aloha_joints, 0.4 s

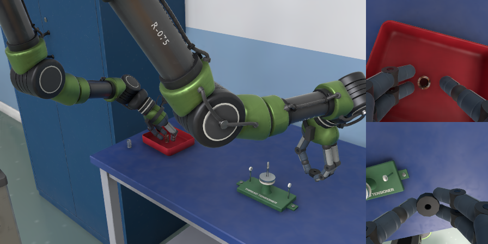R joints 16 23 68 39 -98 81, 589 -295 148, 0 0 -100, -6 -100 0, 17, tips 0 -18 145, 12 16 146, -12 16 146. L joints 16 5 67 52 -59 53, 576 278 31, 48 10 -87, 21 -98 0, 29, tips 0 24 146, 12 -23 146, -12 -22 147. Torso joints 816. Base. Camera -198 -751 708, 57 69 -44, 76 -65 -3
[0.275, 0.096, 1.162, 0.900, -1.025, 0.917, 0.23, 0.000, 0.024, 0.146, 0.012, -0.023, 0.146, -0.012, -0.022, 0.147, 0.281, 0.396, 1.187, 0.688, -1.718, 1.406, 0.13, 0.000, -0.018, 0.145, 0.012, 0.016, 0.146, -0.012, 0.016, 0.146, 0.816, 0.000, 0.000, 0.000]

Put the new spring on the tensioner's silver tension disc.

[0.285, 0.005, 1.425, 0.825, -1.114, 1.071, 0.23, 0.000, 0.024, 0.146, 0.012, -0.023, 0.146, -0.012, -0.022, 0.147, 0.281, 0.395, 1.189, 0.689, -1.719, 1.406, 0.02, 0.000, -0.007, 0.141, 0.012, 0.008, 0.143, -0.012, 0.008, 0.143, 0.816, 0.000, 0.000, 0.000]
